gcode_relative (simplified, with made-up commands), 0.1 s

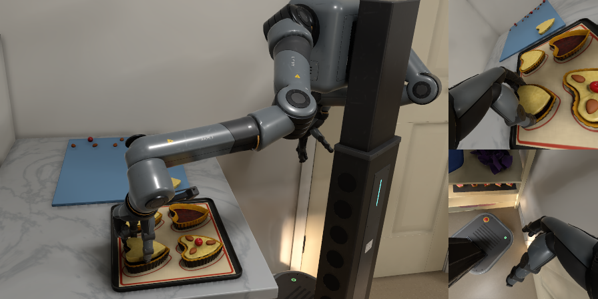R 151 -183 782, -54 4 -84, 83 20 -52, 96, tips 17 -13 122, 29 106 123, 6 107 125, -18 107 121. L 56 716 863, 0 0 -100, -98 22 0, 71, tips 17 -5 124, 28 -93 125, 6 -91 124, -13 -41 60. Base. Camera -616 1225 1432, 60 -70 -38, -75 -67 4

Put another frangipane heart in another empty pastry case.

T2 G91 G1 X0.0 Y0.0 Z0.0 A0.0 B0.0 C0.0 S72.8
T2 M100 (thumb) 0.0 1.6 0.0
T2 M100 (index) 0.0 -1.5 0.0
T2 M100 (middle) 0.0 -1.4 0.0
